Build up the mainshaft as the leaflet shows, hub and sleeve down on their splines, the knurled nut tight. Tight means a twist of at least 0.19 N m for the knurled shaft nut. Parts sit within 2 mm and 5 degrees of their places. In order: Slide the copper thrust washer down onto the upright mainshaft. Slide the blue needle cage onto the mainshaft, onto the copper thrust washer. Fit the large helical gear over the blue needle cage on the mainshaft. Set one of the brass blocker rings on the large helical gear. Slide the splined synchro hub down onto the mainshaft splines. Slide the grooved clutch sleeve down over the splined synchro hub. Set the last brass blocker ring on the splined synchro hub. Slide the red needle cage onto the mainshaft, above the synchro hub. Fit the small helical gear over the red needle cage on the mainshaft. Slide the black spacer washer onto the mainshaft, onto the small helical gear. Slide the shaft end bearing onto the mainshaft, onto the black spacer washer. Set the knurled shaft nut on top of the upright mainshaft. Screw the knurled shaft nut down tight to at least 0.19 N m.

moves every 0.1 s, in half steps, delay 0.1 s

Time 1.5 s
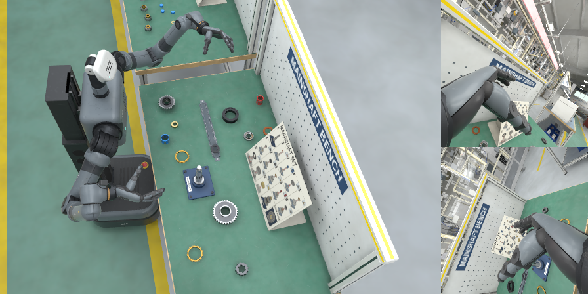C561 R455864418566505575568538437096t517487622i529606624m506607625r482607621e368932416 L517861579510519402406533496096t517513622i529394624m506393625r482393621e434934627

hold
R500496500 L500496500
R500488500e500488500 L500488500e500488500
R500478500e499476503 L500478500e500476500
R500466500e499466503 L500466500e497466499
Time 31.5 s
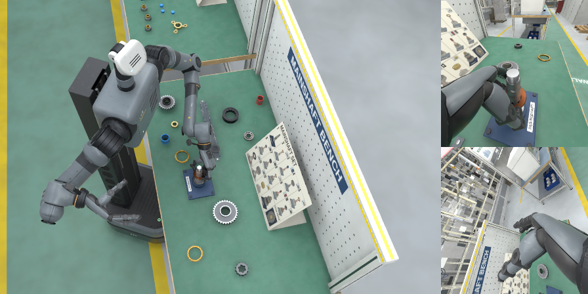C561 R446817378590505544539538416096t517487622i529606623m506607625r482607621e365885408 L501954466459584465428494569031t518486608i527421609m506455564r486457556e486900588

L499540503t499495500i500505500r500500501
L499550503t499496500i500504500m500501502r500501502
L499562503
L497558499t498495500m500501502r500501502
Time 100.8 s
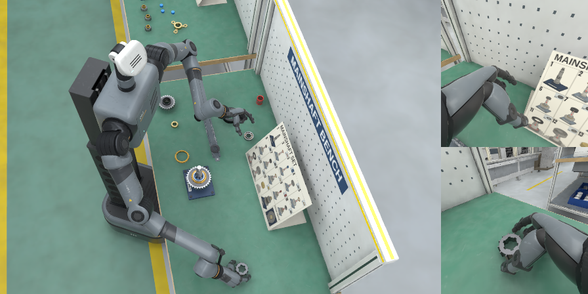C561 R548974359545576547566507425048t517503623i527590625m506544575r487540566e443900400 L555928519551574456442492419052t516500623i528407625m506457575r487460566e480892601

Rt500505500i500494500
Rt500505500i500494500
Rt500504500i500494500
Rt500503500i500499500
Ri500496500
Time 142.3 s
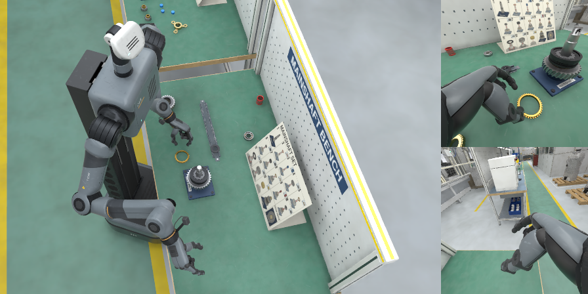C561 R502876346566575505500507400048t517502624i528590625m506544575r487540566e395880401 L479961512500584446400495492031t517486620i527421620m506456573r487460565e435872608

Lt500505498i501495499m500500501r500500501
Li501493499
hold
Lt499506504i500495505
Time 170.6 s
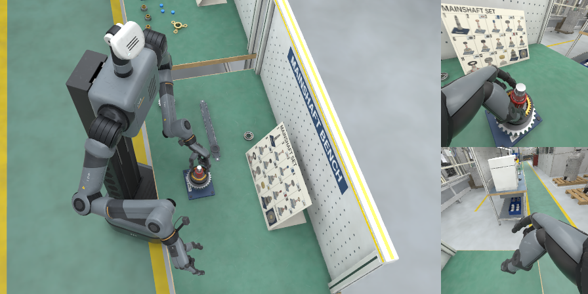C561 R502876346566575505500507400048t517502624i528590625m506544575r487540566e395880401 L501944467491577436400492504031t517487623i526421625m506456568r487459561e452892583

L501488502
L501476506
L501468511m500500501r500500501
L504464516
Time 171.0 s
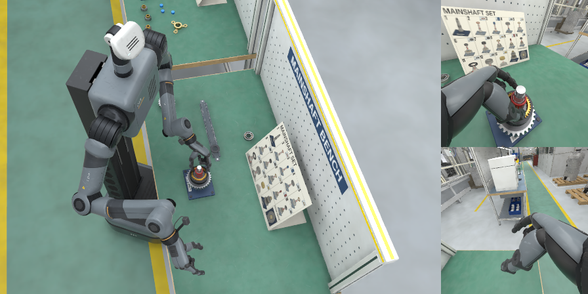C561 R502876346566575506500507400048t517502624i528590625m506544575r487540566e395880401 L501941468491577436400492504031t517487623i526421625m506456574r487460566e452892584

L507468530
L508476544
L507486542
L506496531e508482527
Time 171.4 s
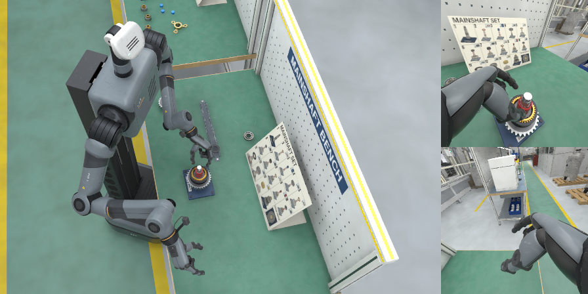C561 R502876346566575506500507400048t517502624i528590625m506544575r487540566e395880401 L503934474492577437400492504031t517487623i526421625m506456575r487460567e452888591

Le509490516
L502500504
hold
hold
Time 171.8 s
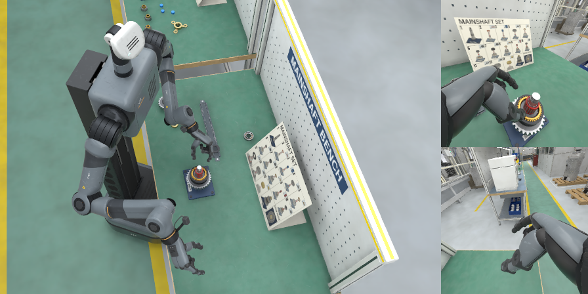C561 R502876346566575505500507400048t517502624i528590625m506544575r487540566e395880401 L503934479491577436400492504031t517487623i526421625m506456575r487460567e453885594

L509502520500498500500
L520504541500492500500
L533508564500486500500
L542510582499480498500
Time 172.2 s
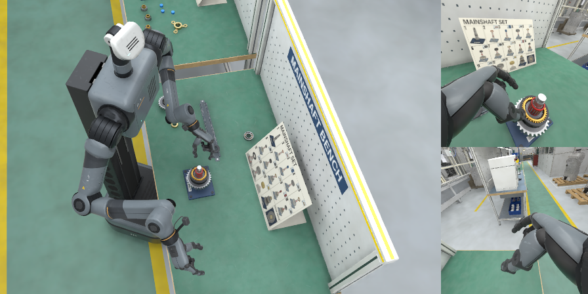C561 R502876346566575506500507400048t517502624i528590625m506544575r487540566e395880401 L506934483493577436400492501031t517487623i526421625m506456575r487460567e452884597

L548510592497472499500e461470533
L547512595497468499500e460474527
L547512595497468499500e458478519
L549512594497468499500e458482511
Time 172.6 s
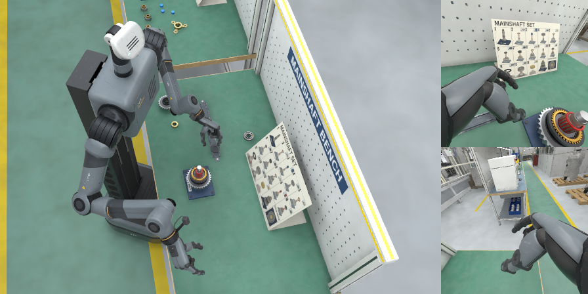C561 R502876346566575506500507400048t517502624i528590625m506544575r487540566e395880401 L516936502506576435402492482031t517487623i526421625m506456575r487460567e444877604

L547510590499472498500e466484509
L542510582499478498500e474488507
L533508564499484498500e485490506
L523506542500490500500
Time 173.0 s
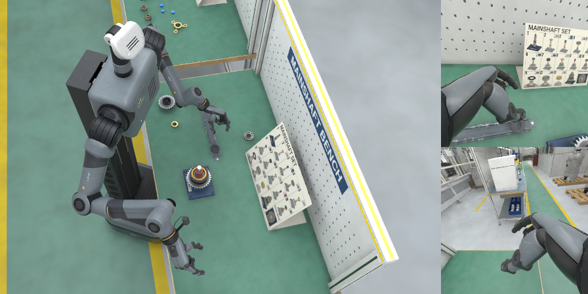C561 R502876346566575506500507400048t517502624i528590625m506544575r487540566e395880401 L526938522519574436407492463031t517487623i526421625m506456575r487460567e437873607

L512502521
hold
hold
hold
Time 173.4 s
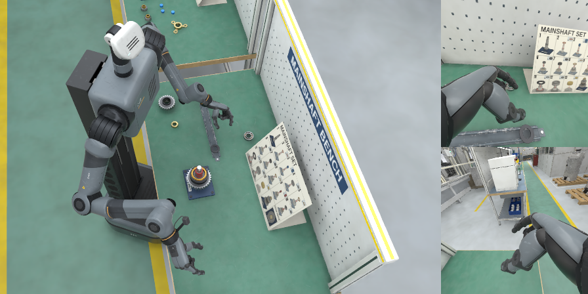C561 R502876346566575505500507400048t517502624i528590625m506544575r487540566e395880401 L530939528522574437409492459031t517487623i526421625m506456575r487460567e437872608

hold
B499500500
B493500496
L500500500 B482500491
B470500487
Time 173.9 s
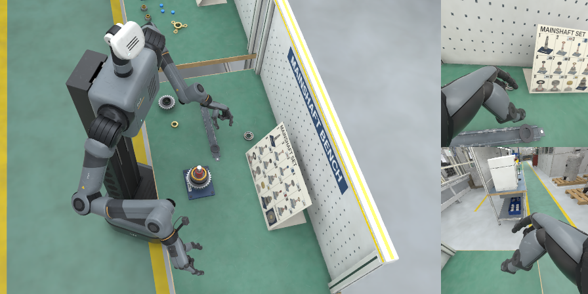C561 R500876345566575505499507400048t517502624i528590625m506544575r487540566e393880401 L529939527521574437409492460031t517487623i526421625m506456575r487460567e436872608

B458500487
B449500483
B443500477
R496498502 B439500473
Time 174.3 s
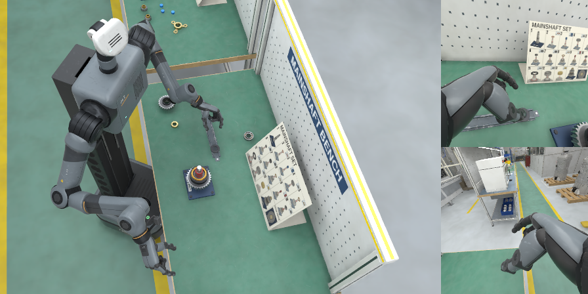C561 R472876345566575500492508401048t517502624i528590625m506544575r487540566e370880409 L514939525517575435406492466031t517487623i526421625m506456575r487460567e428872612

L502500499 B438500471
B439500470
B443500471
B450500474
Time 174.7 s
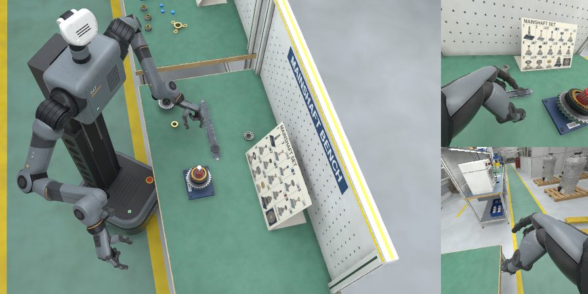C561 R431876351566575494483507402048t517502624i528590625m506544575r487540566e336880423 L490939525511574434403492475031t517487623i526421625m506456575r487460567e412872620

B460500478
L506504499500500500500 B471499484
R512504498 L508504498 B483499491
R511504496
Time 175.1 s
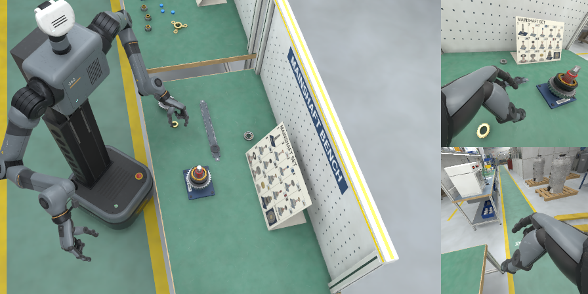C561 R403876357566574490477507403048t517502624i528590625m506544575r487540566e313880435 L473939527507574433402493481031t517487623i526421625m506456575r487460567e402872626

hold
L504502498
hold
hold
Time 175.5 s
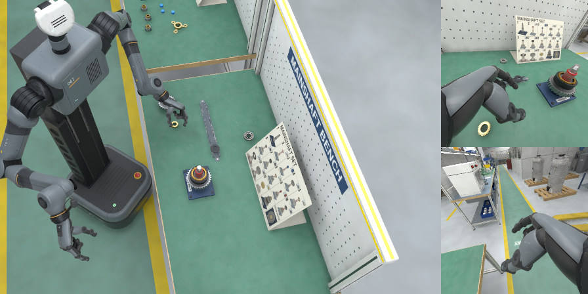C561 R403876357566575490476507403048t517502624i528590625m506544575r487540566e312880436 L473939527507574433402492482031t517487623i526421625m506456575r487460567e401872626

hold
hold
hold
hold
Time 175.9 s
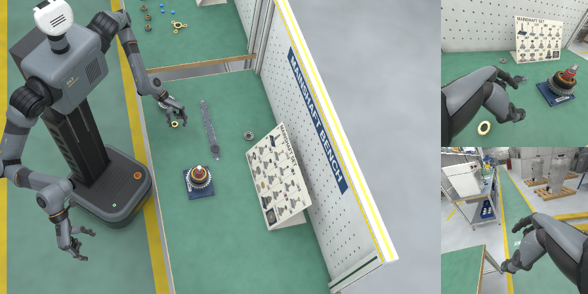C561 R402876357566575489476507403048t517502624i528590625m506544575r487540566e312880436 L472939527507574433402493482031t517487623i526421625m506456575r487460567e401872626

hold
Li500499500 B500500500
Lt500505501i501494501m500499508
Lt500514501i501484501m500489530
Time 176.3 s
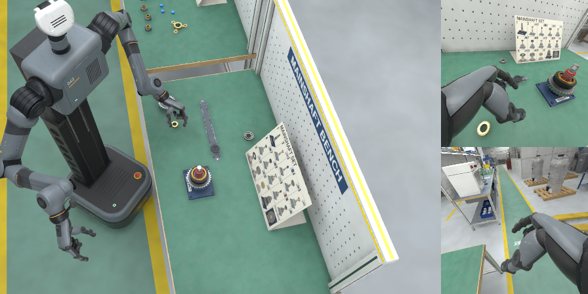C561 R402876357566575489476507403048t517502624i528590625m506544575r487540566e312880436 L473939527506574433402493482031t517487623i526421625m506456575r487460567e401872626

Lt500521500i502481500m500461546
Lt500520498i502483498m500441537
Li501489497m500456518
Lm500476501
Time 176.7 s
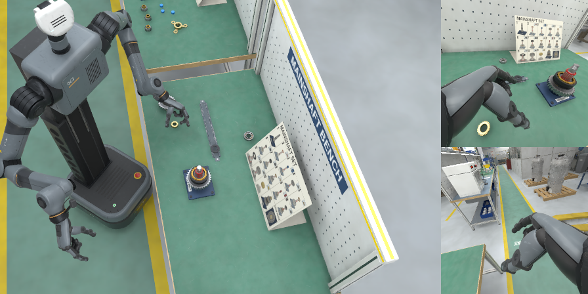C561 R402876357566575489476507403048t517502624i528590625m506544575r487540566e312880436 L473939527506574433402493482081t517508623i528400625m506421623r487460567e401872626

Lm500489499
hold
L497498506503498501500
L490496524505496502500
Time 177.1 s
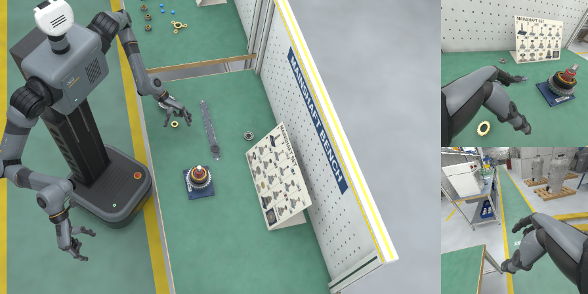C561 R402876357566575489476507403048t517502624i528590625m506544575r487540566e312880436 L473939527507574433402493482096t517512622i529398625m506394624r487460567e401872626

L483494544511492503500
L474492565516484505500
L468494579522480506500e476454531
L466498583525478509500e480454527
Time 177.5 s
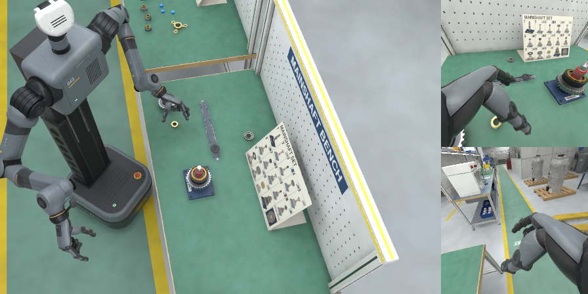C561 R402876357566575489476507403048t517502624i528590625m506544575r487540566e312880436 L469938536509580440404492475096t517512622i529398625m506393624r487460567e398867630

L467502582525478509500e479460520
L468508579527478508500
L470514578527476508500
L470518578527476508500e478486505
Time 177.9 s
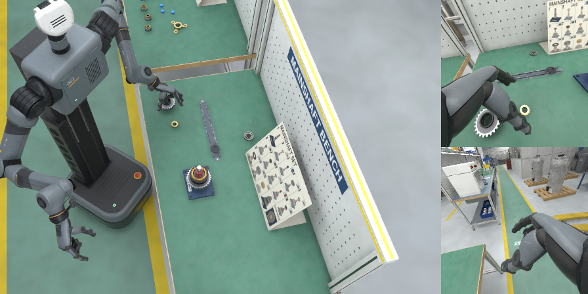C561 R402876357566575489476507403048t517502624i528590625m506544575r487540566e312880436 L462939555512590458410492457096t517512622i529398625m506393624r487460567e392858635

L469526581528476510500e481490503
L467536582526478511500e478496498
L470544578524478507500e479504495
L471552573522482506500
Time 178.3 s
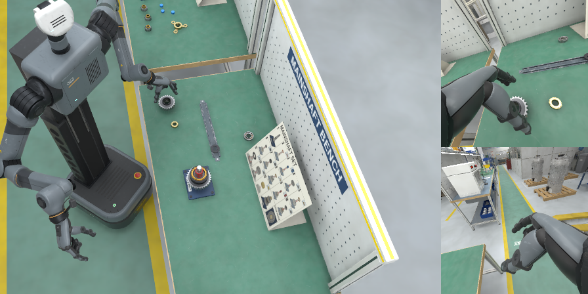C561 R402876357566575489476507403048t517502624i528590625m506544575r487540566e312880436 L455945573511597479419496441096t517512622i529398625m506393624r487460567e387855636

L478550560517486507500
L484540541512490505500
L490526524
L495512512503498501500
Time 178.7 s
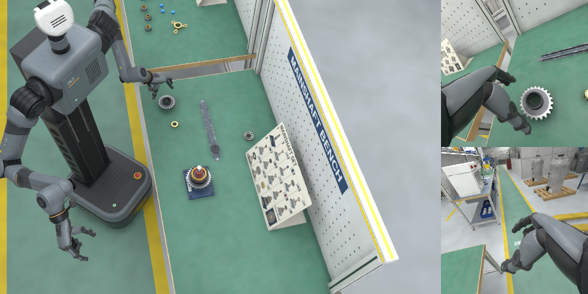C561 R402876357566575489476507403048t517502624i528590625m506544575r487540566e312880436 L450955587509599492426501432096t517512622i529398625m506393624r487460567e384858634

L499502503
hold
hold
hold
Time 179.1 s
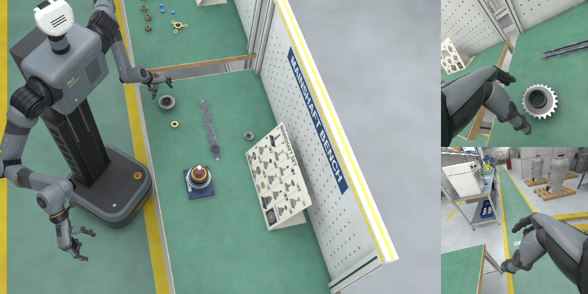C561 R402876357566575489476507403048t517502624i528590625m506544575r487540566e312880436 L449957588508599494427502432096t517512622i529398625m506393624r487460567e384858634

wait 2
L512508484
L525518470
L531532465e525548475
L527542467e525550470
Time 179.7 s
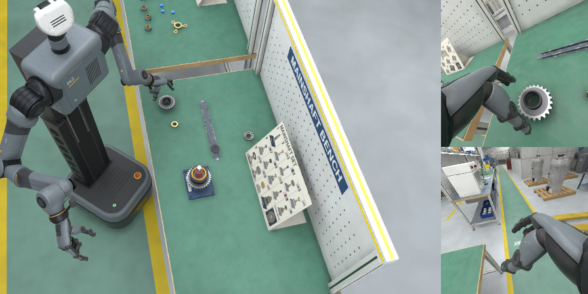C561 R402876357566575489476507403048t517502624i528590625m506544575r487540566e312880436 L452958585508599494427502432096t517512622i529398625m506393624r487460567e385862632

L516544480e516538475
L505540493e509524484
L500530500
L497520499
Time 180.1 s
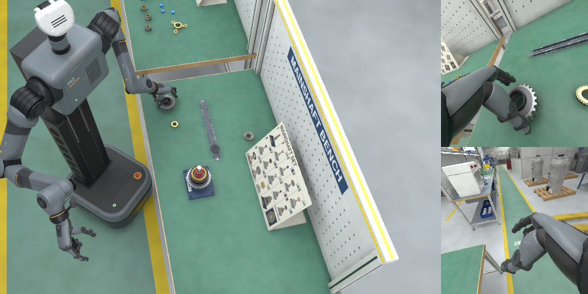C561 R402876357566575489476507403048t517502624i528590625m506544575r487540566e312880436 L456968580508599494427502432096t517512622i529398625m506393624r487460567e389871627

L500510500
hold
L500500500
hold
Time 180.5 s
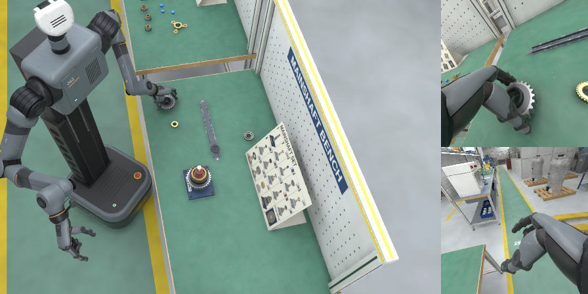C561 R402876357566575489476507403048t517502624i528590625m506544575r487540566e312880436 L456970580508599494427502432096t517512622i529398625m506393624r487460567e390872626

hold
hold
Lt500496501i500503500m500506500
Li500503500
Lt500495501i500499499m500506500
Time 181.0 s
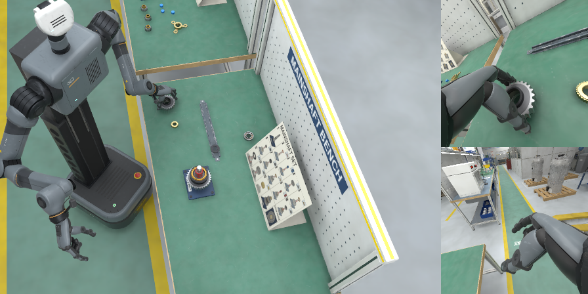C561 R402876357566575489476507403048t517502624i528590625m506544575r487540566e312880436 L456970580508599494427502432096t517511623i528400625m506396624r487460567e389872626

Li500496499m500506500
Lm500506500
Lm500506500
Lt500497501i500499500m500501500
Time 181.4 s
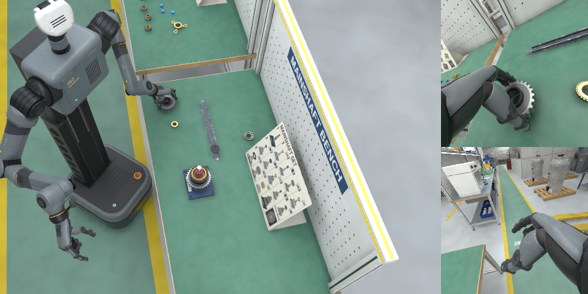C561 R402876357566575489476507403048t517502624i528590625m506544575r487540566e312880436 L455970580508599494427502432091t517508623i529397625m506403624r487460567e389872626

Lt500483503i500507502m500507501r500500499
Lt501468502i499514503m500514500r500500497
Lt501457500i499519504m500520499
Li499517503m500521498r500500497
Lt502461499i499517503r500500497
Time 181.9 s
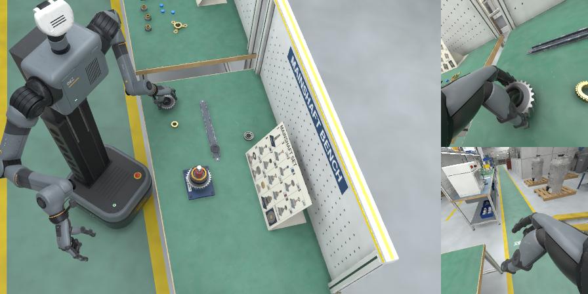C561 R402876357566575489476507403048t517502624i528590625m506544575r487540566e312880436 L455970580508599494427502432085t517504624i528401626m506403625r487460564e389872626

Lr500500497
Lr500500497
hold
Lr500499497
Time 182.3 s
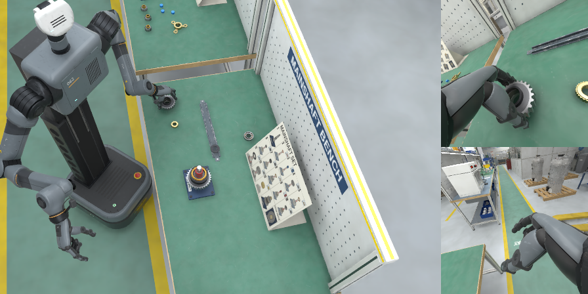C561 R402876357566575489476507403048t517502624i528590625m506544575r487540566e312880436 L455970580509599494427502432085t516504624i528401626m506403625r487460560e389872626

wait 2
Lt502480502i499509502m500511500
Lt499500500i500499500m500501500r500501501
Lt500501500m500499500
Lt500501500i500499499m500498500
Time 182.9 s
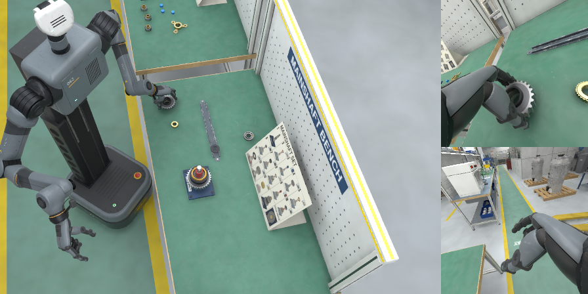C561 R402876357566575489476507403048t517502624i528590625m506544575r487540566e312880436 L455970580509599494427502432087t516505624i528400626m506403625r487459558e389872626

Lt500500501i500498499m500498500
Lt500501500m500497500
Lt501504499i500497499m500492500r500500503
Lt501505498i500497499r500500505
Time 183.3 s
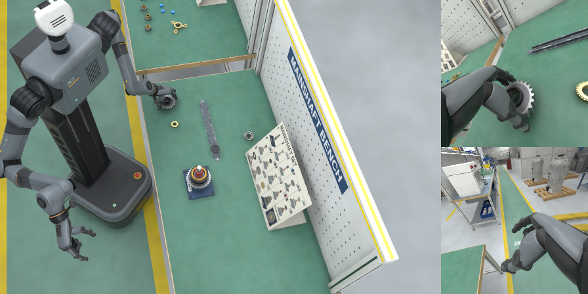C561 R402876357566575489476507403048t517502624i528590625m506544575r487540566e312880436 L455970580508599494427502432093t516509623i529398624m506400625r487460559e389872626

Lr500500505
Lt501502500i500498500r500500504
L500500500i500498500r500500503
hold
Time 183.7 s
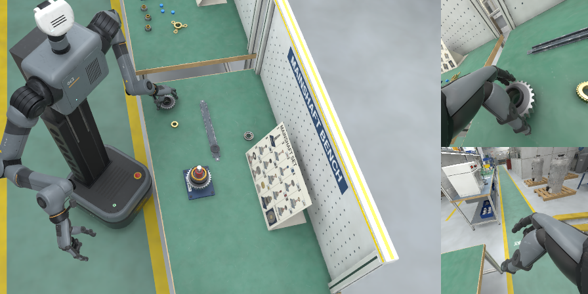C561 R402876357566575489476507403048t517502624i528590625m506544575r487540566e312880436 L456970580508599494427502432096t517514621i529395624m506393625r487460564e389872626

hold
Lt500499500
L501500502
L505500504
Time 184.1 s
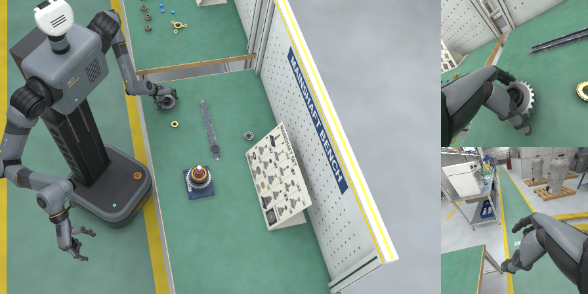C561 R402876357566575489476507403048t517502624i528590625m506544575r487540566e312880436 L456970580508599494427502432096t517513622i529395624m506393625r487460566e389872626

L505500504
hold
hold
Lt500495502i499505501m500505500
hold
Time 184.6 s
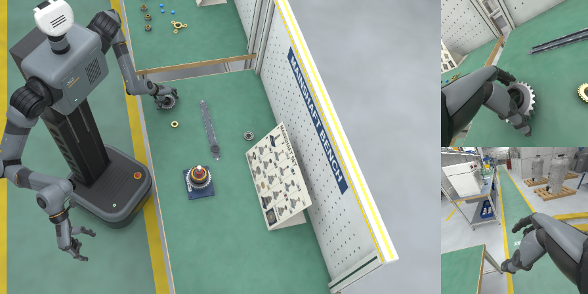C561 R402876357566575489476507403048t517502624i528590625m506544575r487540566e312880436 L456970581508599494427502432096t517514621i529395624m506393625r487460566e390872626

Lm500505500
Li500497499m500505500
Li500496499m500505500
Lm500505500
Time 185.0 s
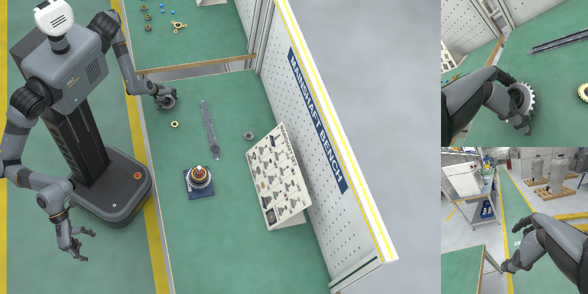C561 R402876357566575489476507403048t517502624i528590625m506544575r487540566e312880436 L456970581508599494427502432096t517513622i528402626m506400625r487460566e390872626

Lm500505500
Lm500505500
Lm500505500
Lt500491503i500502501m500502500
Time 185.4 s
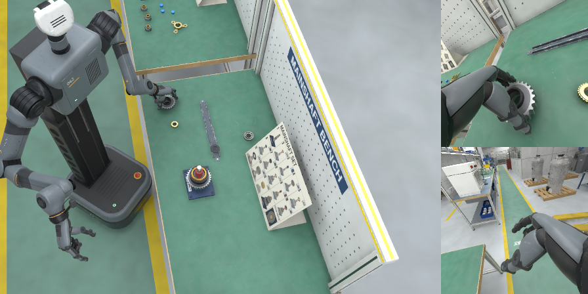C561 R402876357566575489476507403048t517502624i528590625m506544575r487540566e312880436 L456970581508599494427502432094t517512622i529398625m506406625r487460566e390872626

Lt500476505i499510503m500509500r500499498
Lt501461504i499516503m500515498r500500497
Lt501459503i499516503m500519498r500500497
Li499515502m500521497r500500497
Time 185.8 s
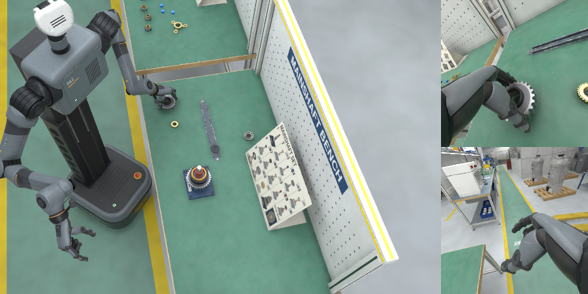C561 R402876357566575489476507403048t517502624i528590625m506544575r487540566e312880436 L456970580508599493427502432088t517508623i528403626m506405625r487459564e390872626

Li499517502m500522497r500500497
Li499517502r500500497
Li499515502r500500497
hold
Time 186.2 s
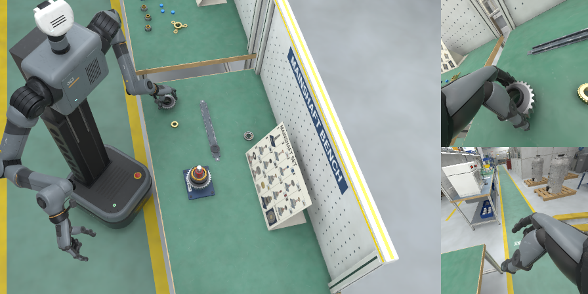C561 R402876357566575489476507403048t517502624i528590625m506544575r487540566e312880436 L456970581508599494427502432086t516507624i528404626m506405625r487460561e390872626

Li499515502r500499498
hold
hold
L501492502t502463502i499515502r500499499
L501482502
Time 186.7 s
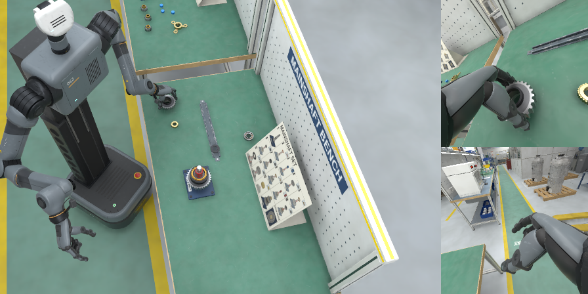C561 R402876357566575489476507403048t517502624i528590625m506544575r487540566e312880436 L456970581508599494427502432086t516507624i528404626m506405625r487459558e390872626

L502474499
L501470497
L499458498
L500454500e501480513
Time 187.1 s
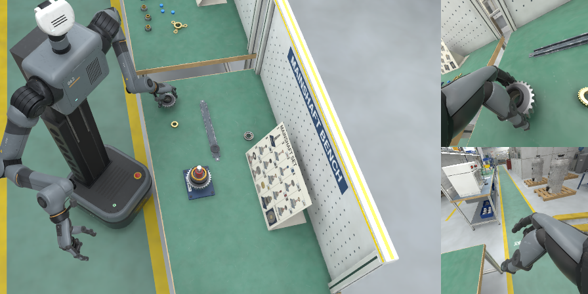C561 R402876357566575489476507403048t517502624i528590625m506544575r487540566e312880436 L456966581508599493427501431086t516507624i528404626m506405625r487458557e389870627

L500462500e503480514
L500472500
hold
hold
